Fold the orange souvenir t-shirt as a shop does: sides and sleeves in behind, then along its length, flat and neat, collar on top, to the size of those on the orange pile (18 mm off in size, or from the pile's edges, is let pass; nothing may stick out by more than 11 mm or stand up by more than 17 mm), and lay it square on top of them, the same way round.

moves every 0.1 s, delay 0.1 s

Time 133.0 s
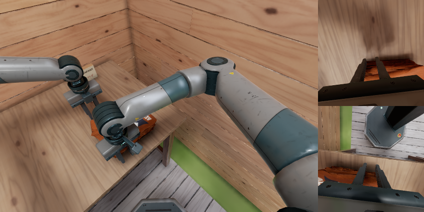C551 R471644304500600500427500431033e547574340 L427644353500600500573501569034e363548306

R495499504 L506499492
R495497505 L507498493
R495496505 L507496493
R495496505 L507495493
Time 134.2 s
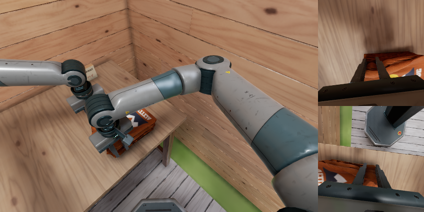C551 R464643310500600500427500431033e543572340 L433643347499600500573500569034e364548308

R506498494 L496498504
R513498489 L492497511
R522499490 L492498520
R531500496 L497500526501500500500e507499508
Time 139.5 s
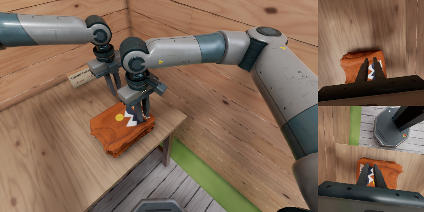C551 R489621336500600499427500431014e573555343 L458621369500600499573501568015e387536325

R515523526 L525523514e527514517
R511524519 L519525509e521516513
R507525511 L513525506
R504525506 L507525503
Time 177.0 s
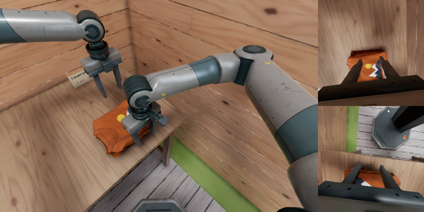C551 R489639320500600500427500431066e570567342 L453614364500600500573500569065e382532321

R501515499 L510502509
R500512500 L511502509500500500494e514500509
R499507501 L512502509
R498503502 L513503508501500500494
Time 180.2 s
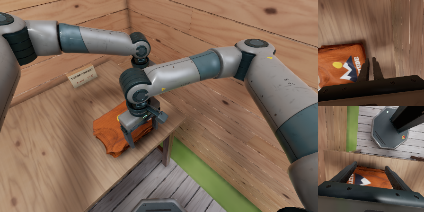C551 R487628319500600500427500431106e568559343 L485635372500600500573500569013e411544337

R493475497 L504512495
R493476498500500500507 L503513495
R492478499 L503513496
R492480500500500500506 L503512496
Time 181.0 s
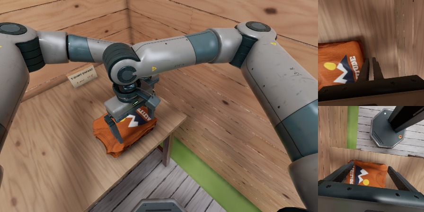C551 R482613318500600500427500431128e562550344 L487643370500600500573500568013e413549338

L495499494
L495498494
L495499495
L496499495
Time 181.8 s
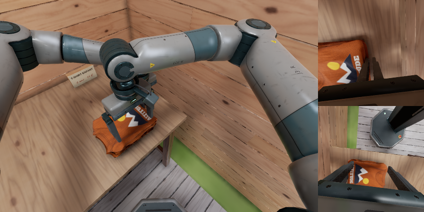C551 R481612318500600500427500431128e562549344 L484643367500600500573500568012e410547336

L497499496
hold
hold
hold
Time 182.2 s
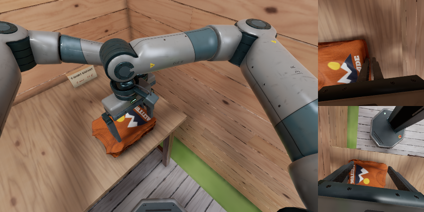C551 R481612318500600500427500431128e562549344 L483643366500600500573500569013e409547336

L503499501
L506499504
hold
hold
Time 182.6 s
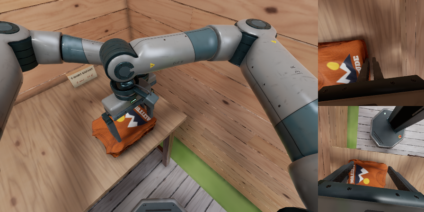C551 R481612318500600500427500431128e562549344 L485643367500600500573500569013e410547337

hold
hold
hold
L502495501500500500503
R500499500 L504491503500500500507
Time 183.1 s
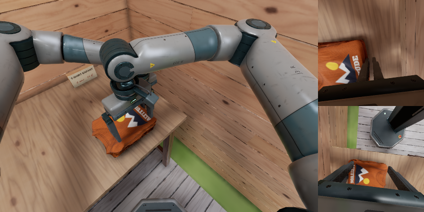C551 R481612318500600500427500431128e562549344 L485643367500600500573500569016e410547337

R499499501 L504487504
R498499501 L504485503500500500505
R498500501 L503483503
R498500501 L502482502500500500508
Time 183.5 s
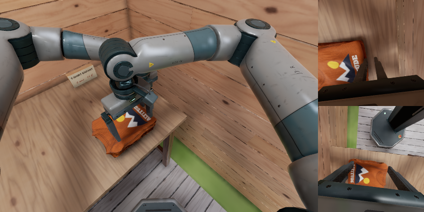C551 R481612319500600500427500431128e561549344 L486638369500600500573500569025e411545337

R498499501 L500482501
R498499501 L499481501500500500516
R498499501 L496480500e496488498
R498499502 L492479498500500500516e494486497
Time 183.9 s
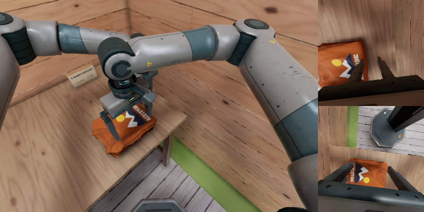C551 R480612320500600500427500431128e561549344 L485631370500600500573500569049e410541336

R498499502 L486479495
R497500502 L480479493500500501517
R497499502 L473480491
R497499502 L468480489500500500515
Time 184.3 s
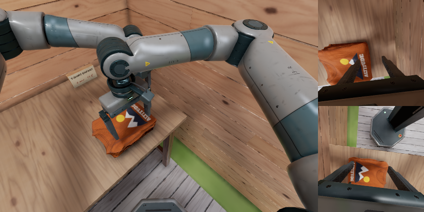C551 R479612321500600500427500431128e560549344 L479624368500600500573500569082e404536333

R498499502 L464481487
R498499501500500500500 L461482485500500500513e464490481
R498499501 L460484484e464490479
R498499501 L460485484500500500510
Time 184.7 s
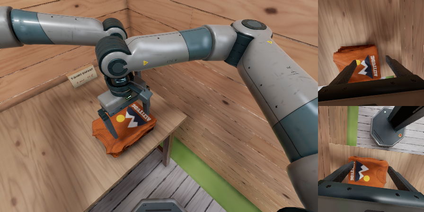C551 R478613322500600500427500431128e559549344 L465618363500600501573499569110e390533326

R498500501 L461487484
R499499501 L462487485499500501508
R499499501 L465489485499500501500
L470491487
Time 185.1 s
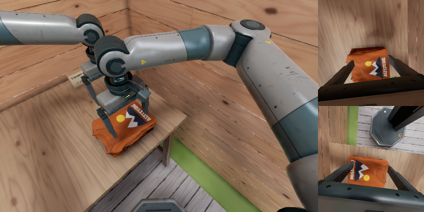C551 R477612323500600500427500431128e559549344 L451614358500600500573500568128e377531318

L482494491
hold
hold
L501499499
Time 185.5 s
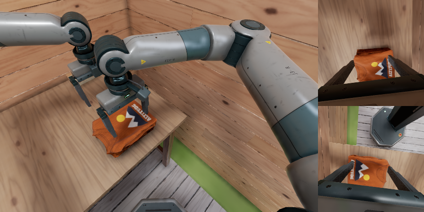C551 R477612323500600500427500431128e559549344 L446612356500600500573500568128e373531314

hold
hold
R500499499
R502501498
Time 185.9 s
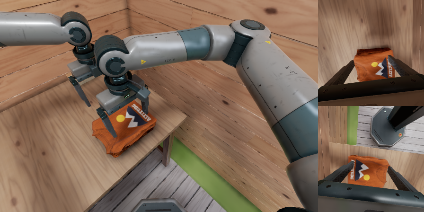C551 R477612323500600500427500431128e559549344 L445612356500600500573500568128e373531314

R505504497
R509508495
R511511493
R511513492
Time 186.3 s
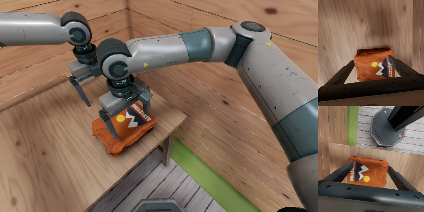C551 R479615322500600500427500431128e561551344 L446612356500600500573500568128e373531314

R512514492
R511516493
R512518493
R511519493
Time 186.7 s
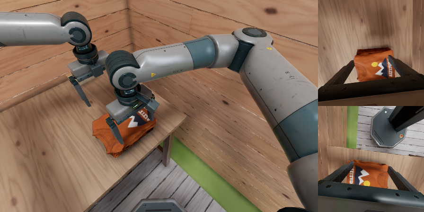C551 R483621319500600500427500431128e564555344 L445612356500600500573500568128e373531314

R510520494
R508521495
R506521497
R504521498
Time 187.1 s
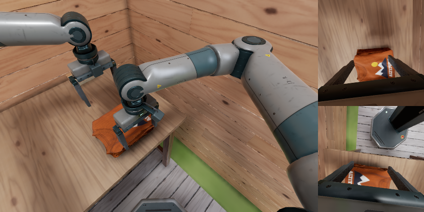C551 R486629318500600500427500431128e566561343 L445612356500600500573500568128e373531314

R503521499
R502521500
R501520500
R501519500
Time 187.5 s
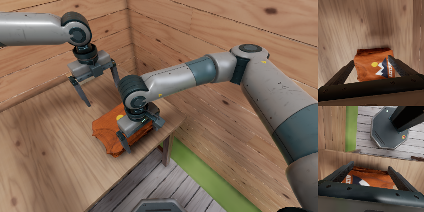C551 R486637318500600500427500431128e567566343 L445612356500600500573500568128e373531314

R500517501
R500516500
R500514501
R500510501
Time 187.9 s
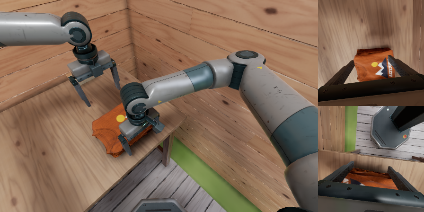C551 R486644318500600500427500431128e567570342 L445612356500600500573500568128e373531314

R498505502
R497500503
R496498504
R496496504
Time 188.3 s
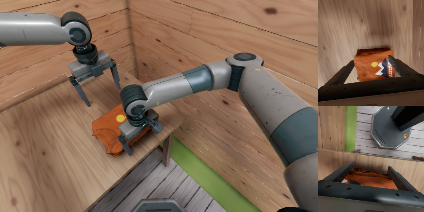C551 R485645320500600500427500431128e566571342 L445612356500600500573500568128e373531314

R496496504
R496496504
R496497504
R497498503
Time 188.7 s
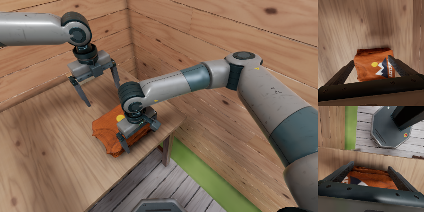C551 R483644322500600500427500431128e565570342 L445612356500600500573500568128e373531314

R497499503
R498499503
R498499503
R498499502
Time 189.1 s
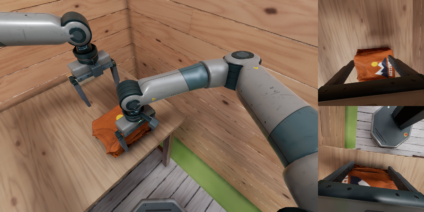C551 R482643323500600500427500431128e564570342 L445612356500600500573500568128e373531314

R497499502
R498499502
R499500501
hold
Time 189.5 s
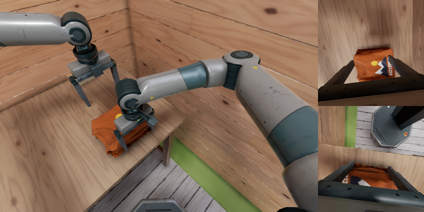C551 R481643324500600500427500431128e563570342 L445612356500600500573500568128e373531314

hold
R503500497
R505500495
R507499493
R508498492
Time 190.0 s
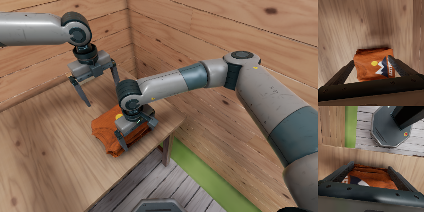C551 R482644323500600500427500431128e564570342 L445613356500600500573500568128e373531314

R508497492
R507497492
R506494493
R505490494
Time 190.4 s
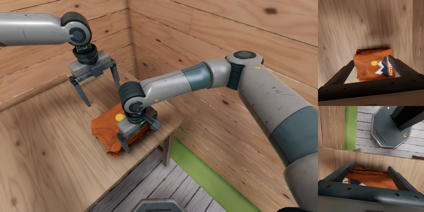C551 R484643320500600500427500431128e566570342 L445612356500600500573500568128e373531314

R504480494
R503472495
R501466496
R500466496
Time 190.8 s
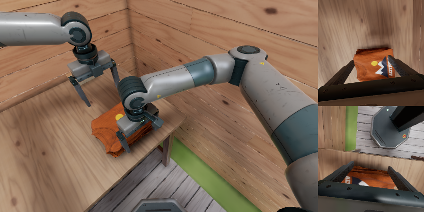C551 R485634319500600500427500432128e566564343 L445612356500600500573500568128e373531314

R497467498
R495470501
R491472504
R490474505
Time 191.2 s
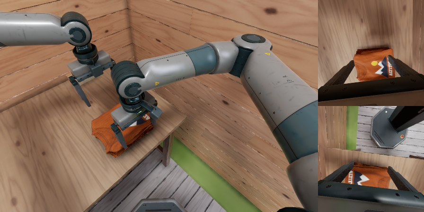C551 R483623319500600500427500431128e564557344 L445612356500600500573500569128e373531314

R489476506
R488479507
R489481507
R490484506
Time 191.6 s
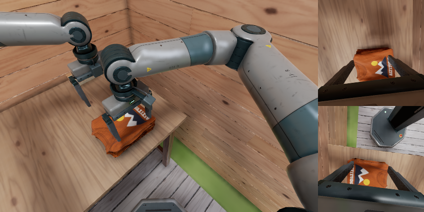C551 R479615322500600500427500431128e560551344 L445612356500600500573500569128e373531314

R494490503
R498495501
hold
hold
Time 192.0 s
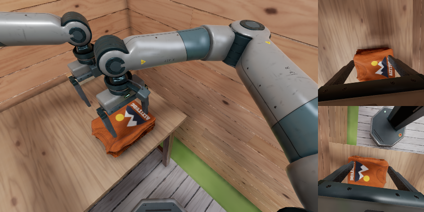C551 R477612323500600500427500431128e559550344 L446612356500600500573500568128e373531314

hold
R503497501 L496496497
R506494502 L491493495e493496493
R510490504 L487490492e488494488
R512488505 L484488491
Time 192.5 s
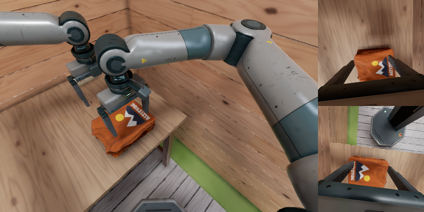C551 R478611324500600500427500431128e561549344 L443611355500600500573500569128e371530312

R513487506 L482486490
R514486507 L480485489
R515485507 L478484488
R516483508 L477484487
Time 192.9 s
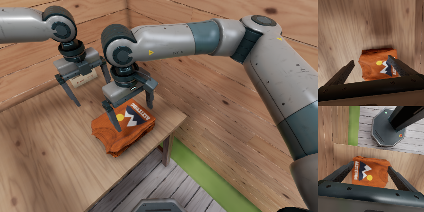C551 R482607326500600500427500431128e566546344 L436607352500600500573500569128e365528305

R517483508 L476483487
R517483508 L476483487
R517483508 L475482487
R516483508 L476483487e485497478
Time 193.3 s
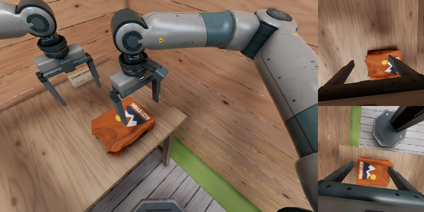C551 R488601330500600500427500431128e572542343 L427601347500600500573500568128e358528296

R516484508 L477483487e486496478
R516485507 L478484488
R515486507 L480486489
R513487506 L482487490
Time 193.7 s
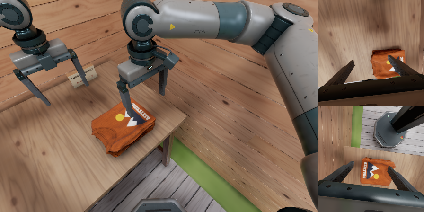C551 R494595333500600500427500431128e578539343 L418595343500600500573500569128e352527288

R511489505 L485489491
R509491504 L487490493
R506494502 L492494495
hold
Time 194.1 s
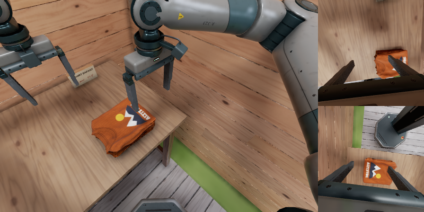C551 R497592335500600500427500431128e581538342 L412591341500600500573500568128e350528283

hold
hold
hold
hold
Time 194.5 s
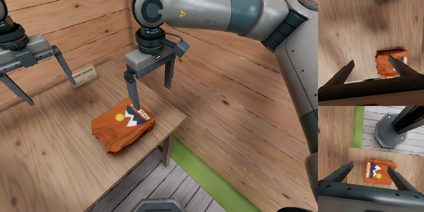C551 R497591335500600500427500431128e581538342 L412591340500600500573500568128e349528283

hold
hold
hold
hold
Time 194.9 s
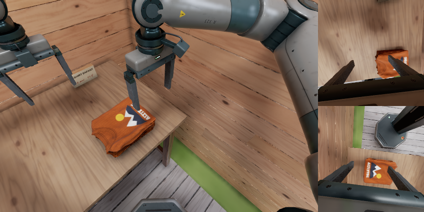C551 R497591335500600500427500431128e581538342 L412591340500600500573500569128e350528283

hold
hold
hold
hold
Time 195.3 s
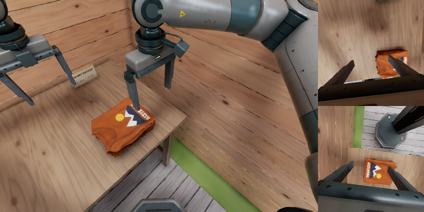C551 R497591335500600500427500431128e581538342 L412591341500600500573500569128e350528283

done
